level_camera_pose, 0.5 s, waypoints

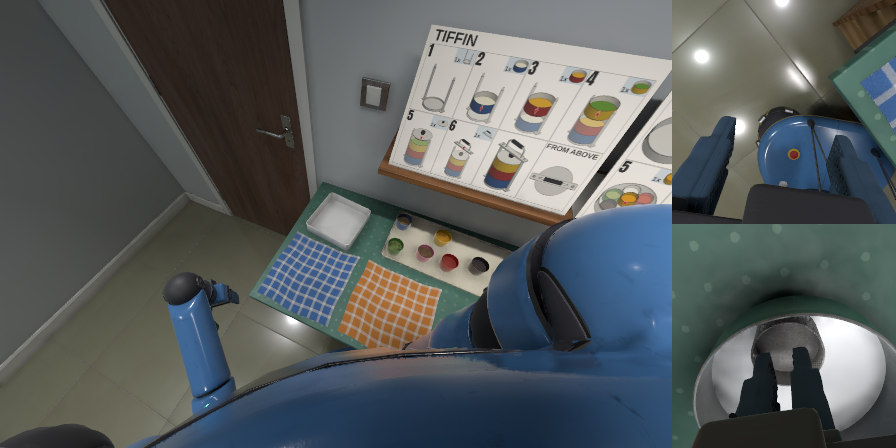R 496 777 95, 0 100 0, 91 0 -41, 15. L -348 748 211, -4 99 14, 96 0 28, 70. Base. Camera 853, 0 83 56, 100 0 0
R624694274500600500591500459015 L413687303496599514596500528070 B500500500

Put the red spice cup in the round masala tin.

R611691317500600500591500459015
